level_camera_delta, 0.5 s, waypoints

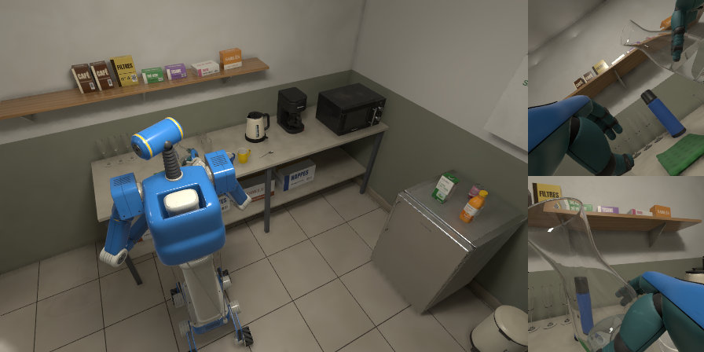R -503 1197 1547, -73 55 39, 21 -37 91, 95, tips 15 -9 123, 20 104 125, 2 97 127. L -671 1292 1356, -22 57 79, 28 82 -51, 35, tips 15 -22 124, 21 -71 125, 4 -72 126. Base. Camera 1433, 1 66 75, 100 -1 0

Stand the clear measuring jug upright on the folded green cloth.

R501498499500500500485t500520502i500480504m502482499 L474518486494486536501t500500500i501499500m500500500
